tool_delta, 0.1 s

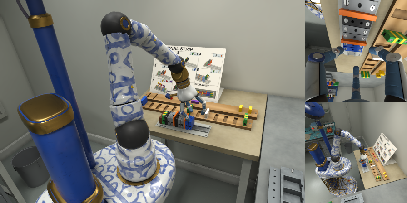R 139 597 860, 28 96 -10, 71 -14 69, 68, tips 0 -43 146, 37 23 147, -34 20 146. Base. Camera 675, -5 51 86, 100 9 0

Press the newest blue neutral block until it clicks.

R508520498502518489501t500500500i499499500m497502501 B500500500
